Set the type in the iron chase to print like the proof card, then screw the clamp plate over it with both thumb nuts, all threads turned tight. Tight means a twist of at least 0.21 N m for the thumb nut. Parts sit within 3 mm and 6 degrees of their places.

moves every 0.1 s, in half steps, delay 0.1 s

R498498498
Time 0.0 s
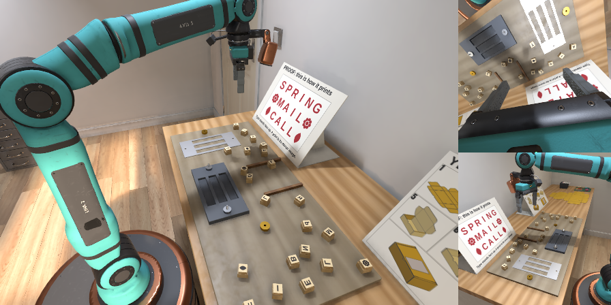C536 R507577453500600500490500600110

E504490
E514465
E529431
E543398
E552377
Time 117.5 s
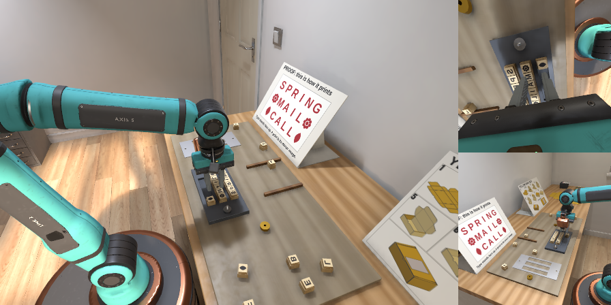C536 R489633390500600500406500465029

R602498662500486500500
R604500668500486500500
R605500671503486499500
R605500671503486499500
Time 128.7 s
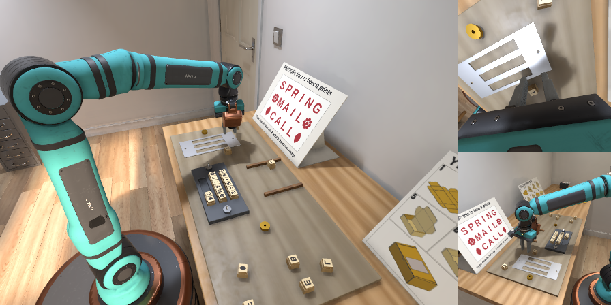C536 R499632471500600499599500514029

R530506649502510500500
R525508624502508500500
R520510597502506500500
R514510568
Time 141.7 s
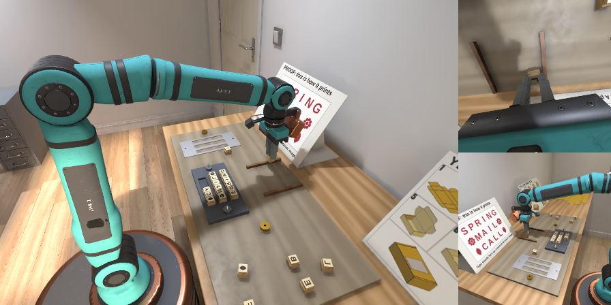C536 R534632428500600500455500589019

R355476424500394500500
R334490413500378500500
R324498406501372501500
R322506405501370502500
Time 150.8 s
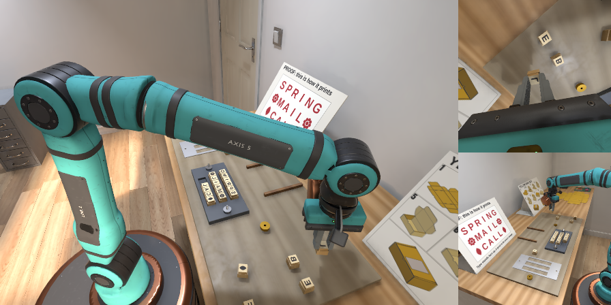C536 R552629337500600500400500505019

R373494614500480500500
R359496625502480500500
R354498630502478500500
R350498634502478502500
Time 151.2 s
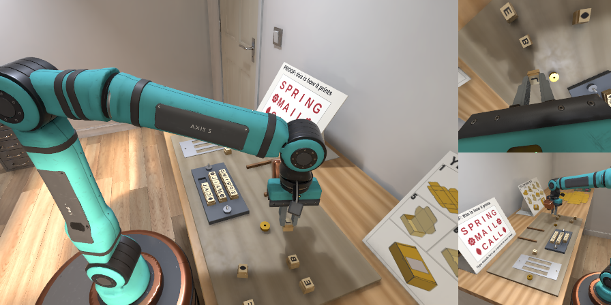C536 R533628354500600499400500496019

R350498634502478502500
R350498634502478502500
R350498632502478500500
R350500632502478500500
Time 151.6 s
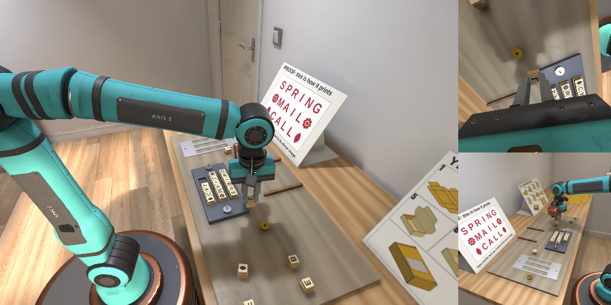C536 R511628374500600499401500484019

R354502629502478500500
R364506619502480500500
R378510607501482502500
R401516586501484502500
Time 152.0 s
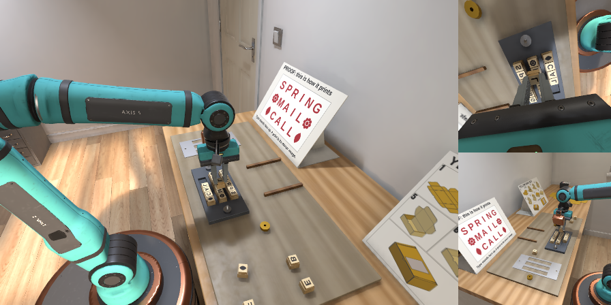C536 R489629393501600499404500473019

R422518567503488503500
R448518545504492501500
R470512526
hold
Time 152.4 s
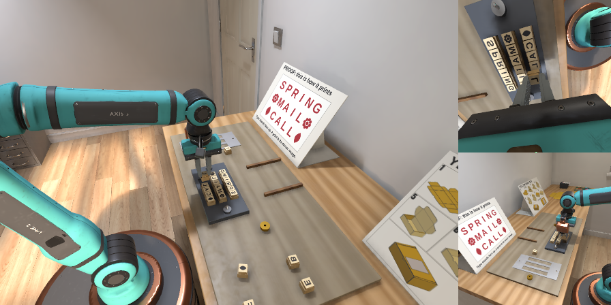C536 R478632403500600500405500467019

R494502506
R497500503500500500500
hold
hold
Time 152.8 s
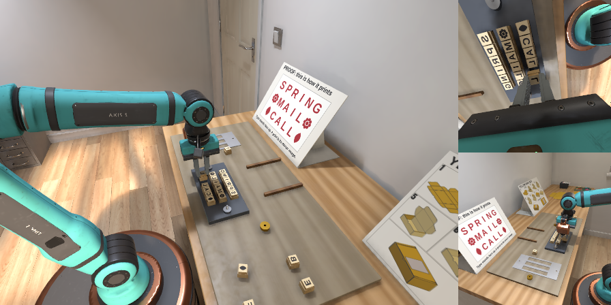C536 R477633404500600500406500467019

hold
hold
hold
R499498497
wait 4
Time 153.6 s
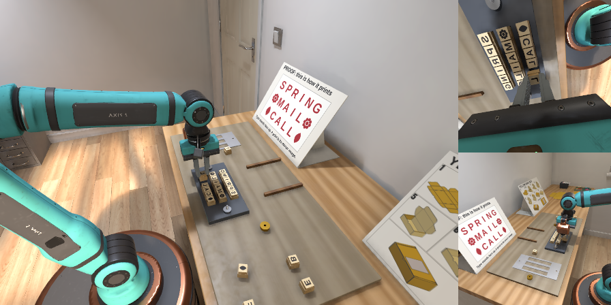C536 R477633404500600500406500467019

R498506499
R497514501
R497524501
R497530501
R500530500
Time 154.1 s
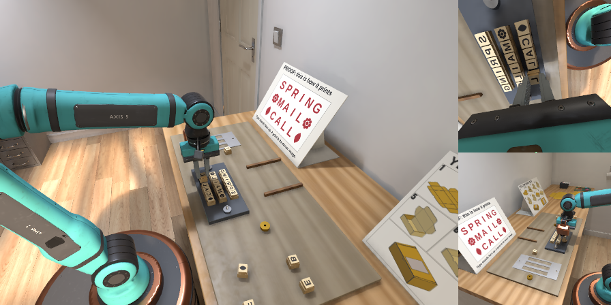C536 R477635404500600500406500467019

R501528498
R501522498
R499516497
R499512497
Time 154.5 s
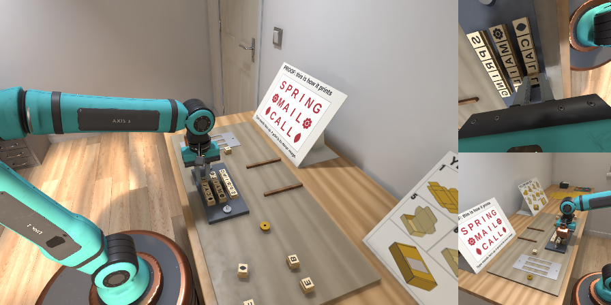C536 R477639404500600500406500467019

hold
hold
hold
R498500499500500500515
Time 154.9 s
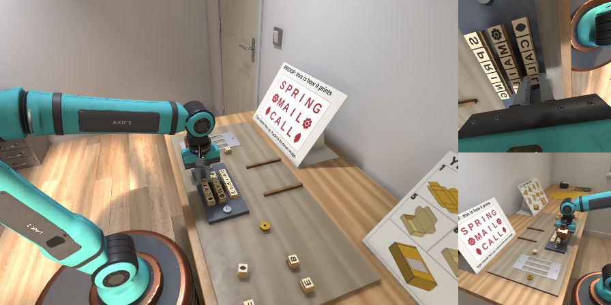C536 R477641404500600500406500467019

R498500499500500500507
hold
hold
hold
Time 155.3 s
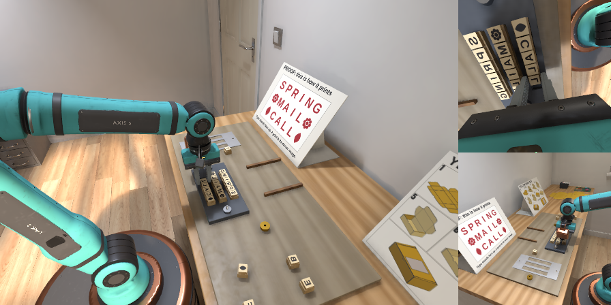C536 R477641404500600500406500467026

R498488499
R498478499
R501462492
R507452481500502500503
R519454452500508500500
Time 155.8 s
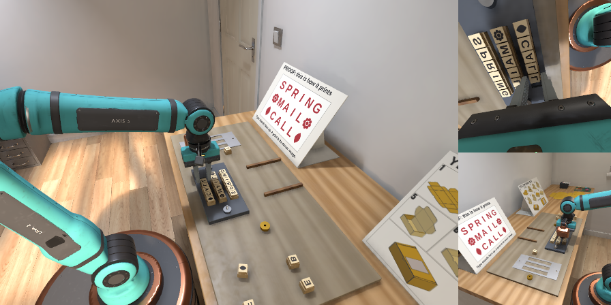C536 R477638403500600500406500467026

R529464421500514500500
R542480390498518499500
R550490369498522499500
R556494356498524499500
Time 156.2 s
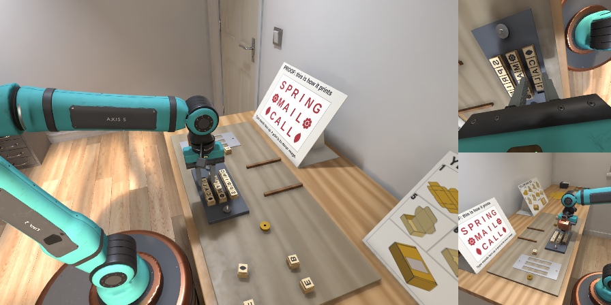C536 R482632392500600501404500473029

R561498346498524499500
R561498340498526500500
R565500331498526500500
R567500324498528500500
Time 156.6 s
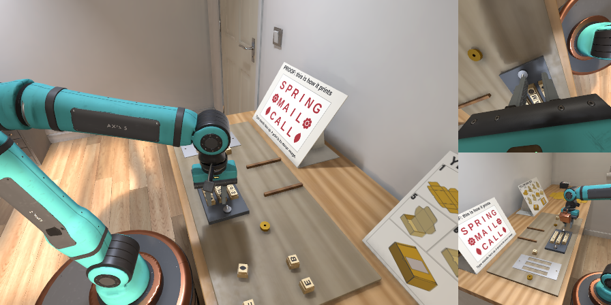C536 R491632369500600501401500486029

R569504321496528500500
R568508321496528500500
R558510343496526500500
R548512371496520500500
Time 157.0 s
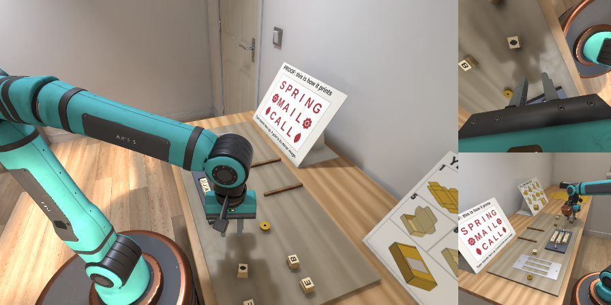C536 R502633343500600501400500500029

R530512411496514500500
R517510447
R508506473498504498500
hold
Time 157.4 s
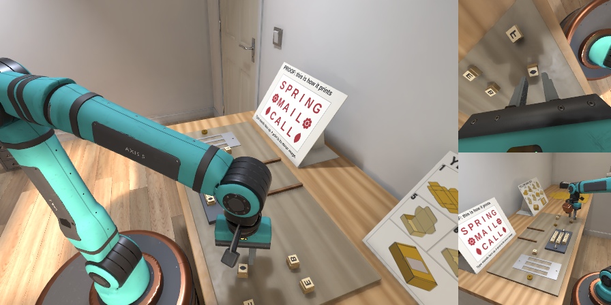C536 R507635329499600500400499508029

hold
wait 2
R498506502
R498514502
R498526502
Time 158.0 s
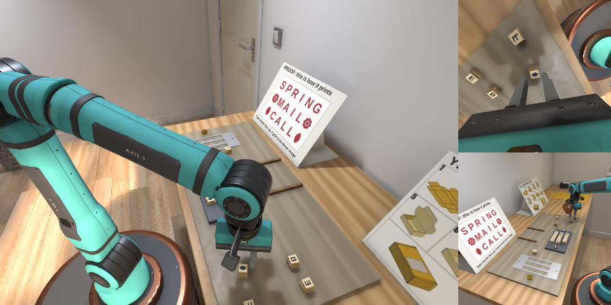C536 R507635328500600500400500508029

R498532500
R498532500
R496526500
hold
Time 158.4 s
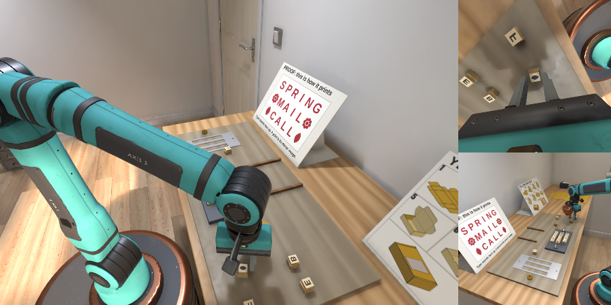C536 R507640328500600500400500508029

R498506500
hold
hold
R498498500500500500486
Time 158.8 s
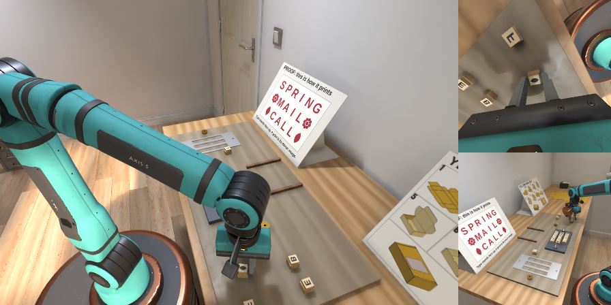C536 R507642328500600500400500508029

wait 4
R498498502500500500494
hold
hold
hold
R500486500
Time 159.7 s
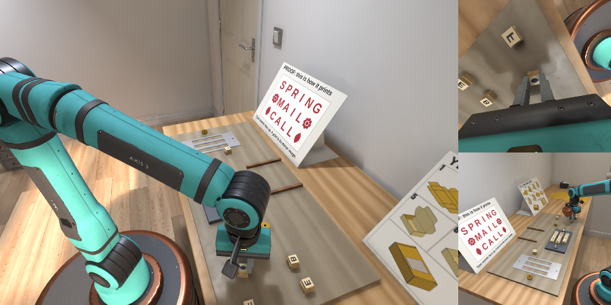C536 R507642329500600500400500508019

R498470500
R498448502
R495430510
R487430531500496500500
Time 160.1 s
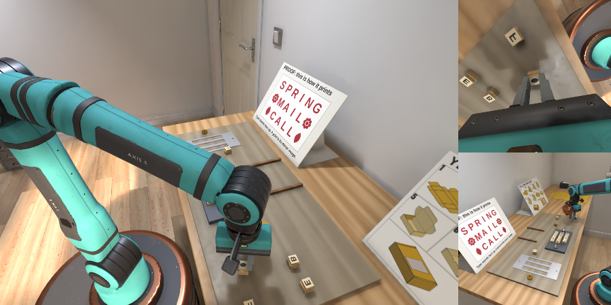C536 R507638329500600500400500508019

R477438556500492500500
R459460594500486500500
R449478626500480500500
R436490656500476500500
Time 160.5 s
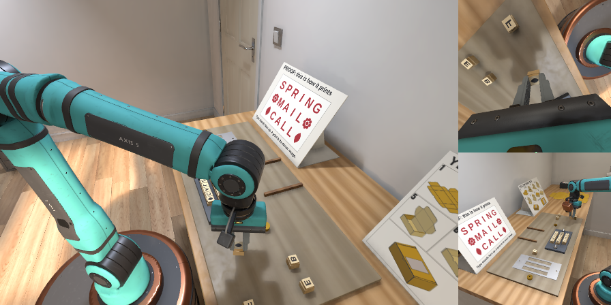C536 R504629337500600500400500504019

R431496670502474500500
R429498674502474500500
R429498669502474500500
R432500663502476500500
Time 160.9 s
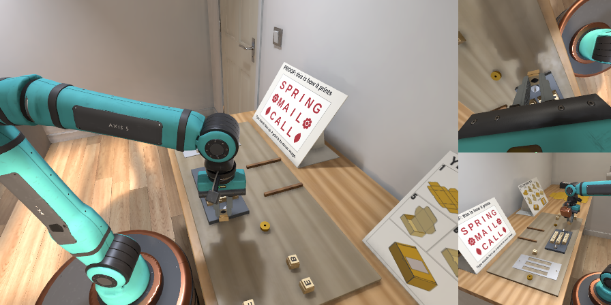C536 R494628362500600499400500491019

R435500660504476500500
R436504657504476501500
R435508653504476501500
R438512647504478501500
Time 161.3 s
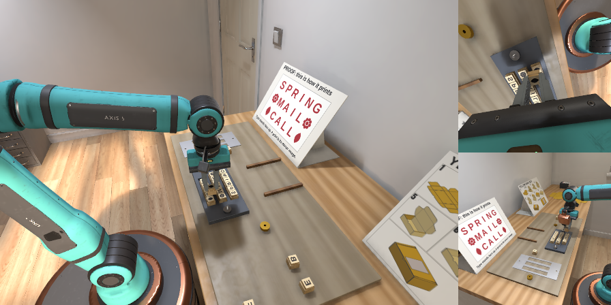C536 R484629386500600499402500479019

R445516627504480501500
R456518604501484502500
R471518571
R482514543502494501500
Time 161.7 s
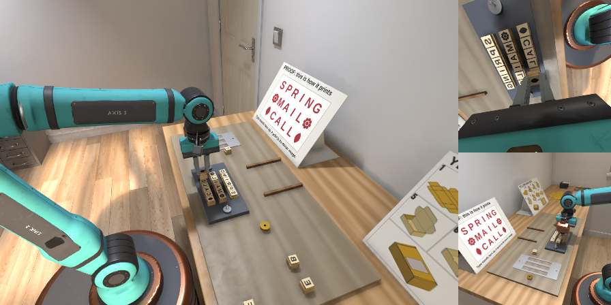C536 R476631405500600499405500469019

hold
hold
R497500503
hold
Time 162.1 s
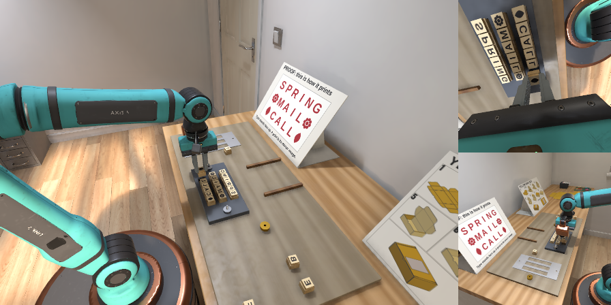C536 R475633409500600500406500467019

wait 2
R500506500
R501512498
R499520497
R499522497
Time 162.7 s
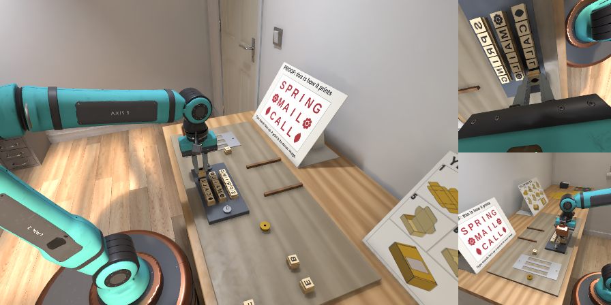C536 R475633409500600500406500467019

R498522499
R499520497
R499520497
R499518497
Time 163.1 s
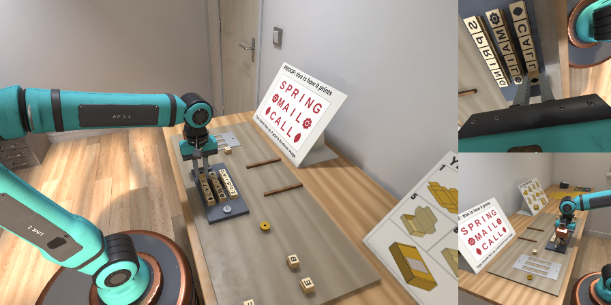C536 R475637409500600500406500467019

R498514499
R500512500
R497508501
R498506499
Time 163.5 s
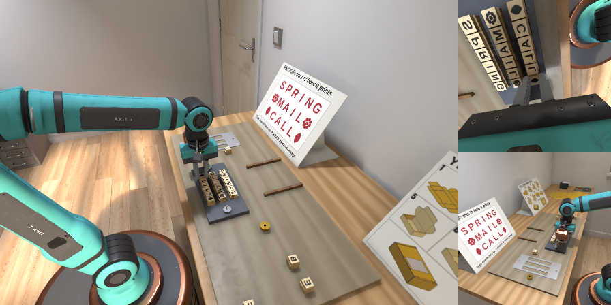C536 R475640409500600500406500467019

hold
hold
R498500499
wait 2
R498500499500500500515
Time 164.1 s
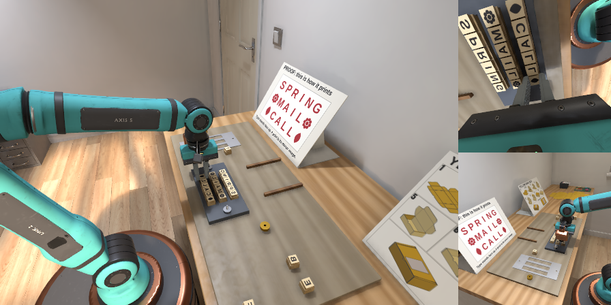C536 R475640409500600500406500467019

R498500499500500500507
hold
hold
R498494499
R498484499
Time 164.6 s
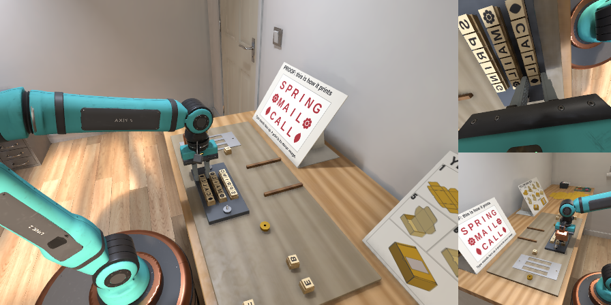C536 R475641409500600500406500467026

R500470506500504500500
R500456517500512500500
R501452545500534500519
R504460583500564500500
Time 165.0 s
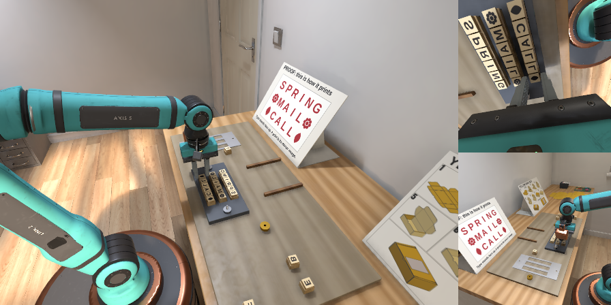C536 R475638409500600500405500469026

R506472616500592500540
R509486638500608500535
R507494649500616500526
R507502654502620500500
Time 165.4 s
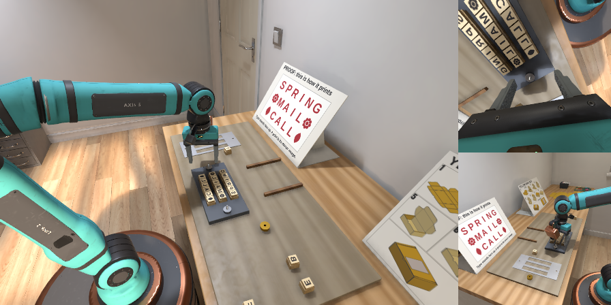C536 R476632423500600500400500507080

R506504656502622500500
R506508657502622499500
R506512650503618501500
R505514634503606500500
